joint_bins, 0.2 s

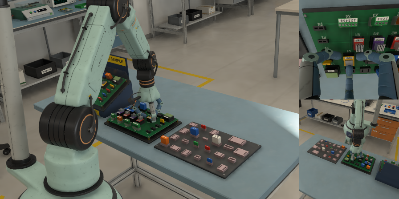R joints -22 34 103 -5 35 -32, 452 185 26, 1 0 -100, 53 85 1, 34, tips 0 -29 133, 22 14 133, -17 11 130. Torso joints 286. Base. Camera -464 -789 740, 62 66 -43, 69 -71 -9

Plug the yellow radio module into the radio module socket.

128 128 128 128 128 128 76 128 129 127 129 127 128 125 130 129 128 128 128 128
